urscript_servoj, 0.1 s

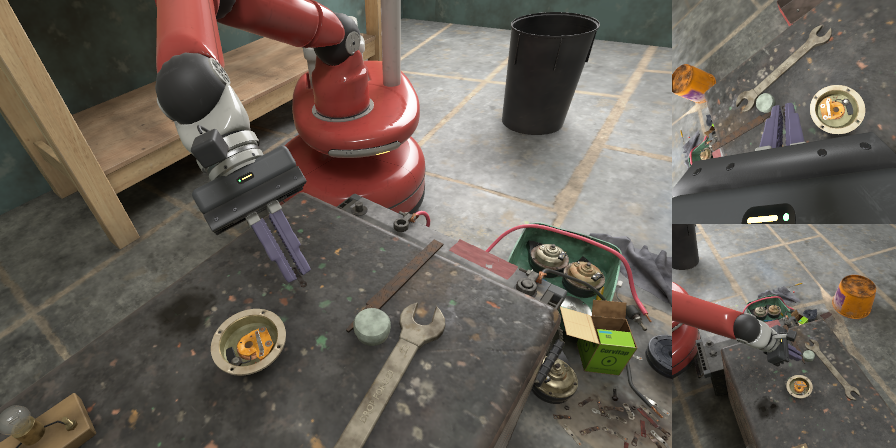R joints 47 58 62 70 -24 39 -25, 786 -100 496, 60 38 -70, 41 -90 -14, 6. Torso joints 73. Camera 1099 -43 818, -76 -1 -65, 7 99 -10
servoj([0.8281, 1.0143, 1.0869, 1.2183, -0.4255, 0.6720, -0.4432])
rq_move(241)
set_torso([0.073])

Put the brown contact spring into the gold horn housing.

servoj([0.7755, 1.1072, 1.0768, 0.9982, -0.4245, 0.7835, -0.5218])
rq_move(239)
